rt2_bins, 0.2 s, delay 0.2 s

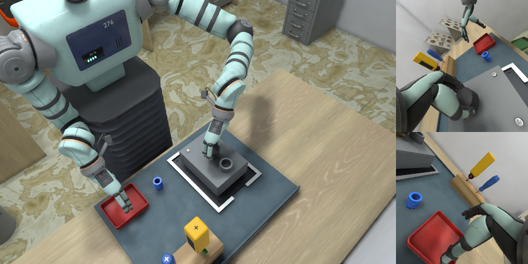R 407 -215 103, -1 0 -100, 100 0 -1, 81, tips 13 -10 103, 18 89 104, 3 90 105. L 486 79 131, 0 1 -100, -40 92 1, 36, tips 12 -14 104, 18 -63 105, 3 -63 105. Base. Camera 864 -261 877, -49 37 -79, 66 75 -5

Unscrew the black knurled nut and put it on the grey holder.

0 128 128 128 128 128 128 0 128 128 128 128 128 128 128 128 128 128 128 128 128 128 213 187 129 129 129 128 128 128 128 128 128 128 128 128
